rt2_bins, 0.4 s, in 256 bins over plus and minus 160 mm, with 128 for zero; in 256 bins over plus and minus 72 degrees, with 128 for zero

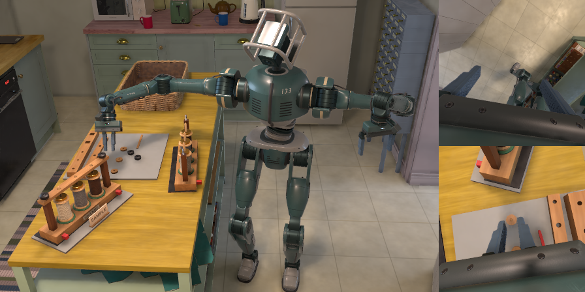R 397 -662 122, 48 15 -86, 28 -96 -1, 22. L 289 441 220, 0 1 -100, 48 -87 -1, 110. Base. Camera 1920 332 1179, -81 -26 -52, -29 96 -3

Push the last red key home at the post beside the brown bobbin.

0 79 75 119 128 129 133 204 128 128 128 128 128 128 0 128 128 128
